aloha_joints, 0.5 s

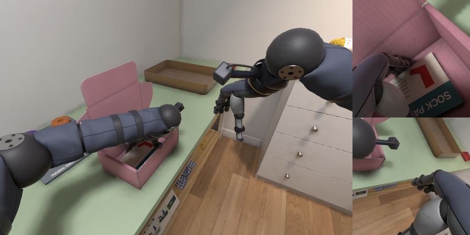R joints 101 64 -68 127 80 -95 60, 455 -241 1006, 0 0 -100, 100 0 0, 96, tips 15 -12 123, 21 106 124, 4 106 125, -13 107 122, -28 104 102. L joints 90 -2 -97 70 58 -102 117, 600 -23 814, 2 2 -100, -69 -73 -3, 96, tips 16 15 121, 20 -110 122, 4 -109 124, -13 -108 121, -28 -103 103. Torso joints 543. Base. Head -14 35. Camera 135 -22 1272, 80 -20 -57, -24 -97 0
[1.570, -0.034, -1.694, 1.225, 1.013, -1.778, 2.043, 1.00, 0.016, 0.015, 0.121, 0.020, -0.110, 0.122, 0.004, -0.109, 0.124, -0.013, -0.108, 0.121, -0.028, -0.103, 0.103, 1.757, 1.116, -1.193, 2.209, 1.389, -1.656, 1.048, 1.00, 0.015, -0.012, 0.123, 0.021, 0.106, 0.124, 0.004, 0.106, 0.125, -0.013, 0.107, 0.122, -0.028, 0.104, 0.102, 0.543, 0.000, 0.000, 0.000, -0.245, 0.607]

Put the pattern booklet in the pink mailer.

[1.610, -0.028, -1.659, 1.234, 1.034, -1.818, 2.017, 1.00, 0.015, 0.016, 0.121, 0.020, -0.110, 0.121, 0.004, -0.109, 0.124, -0.013, -0.108, 0.121, -0.028, -0.102, 0.102, 1.758, 1.116, -1.193, 2.210, 1.389, -1.657, 1.049, 1.00, 0.015, -0.012, 0.123, 0.021, 0.106, 0.124, 0.004, 0.106, 0.125, -0.013, 0.107, 0.122, -0.028, 0.104, 0.102, 0.543, 0.000, 0.000, 0.000, -0.245, 0.607]
